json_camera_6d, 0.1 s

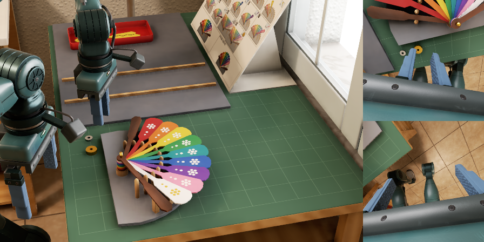R -231 103 911, 0 82 58, -15 57 -81, 110. L -172 -13 1217, 0 82 58, -23 56 -79, 28. Base. Camera 808, 0 -82 -58
{"right": {"position": [-0.231, 0.103, 0.911], "rotation": [0.988, 0.092, -0.122, -0.153, 0.572, -0.806], "gripper": 0.110}, "left": {"position": [-0.172, -0.013, 1.217], "rotation": [0.973, 0.133, -0.191, -0.233, 0.562, -0.793], "gripper": 0.028}, "base": [0.000, 0.000, 0.000]}

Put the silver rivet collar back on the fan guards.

{"right": {"position": [-0.231, 0.103, 0.911], "rotation": [0.988, 0.091, -0.122, -0.153, 0.571, -0.807], "gripper": 0.110}, "left": {"position": [-0.186, -0.024, 1.235], "rotation": [0.996, 0.054, -0.068, -0.087, 0.581, -0.809], "gripper": 0.028}, "base": [0.000, 0.000, 0.000]}
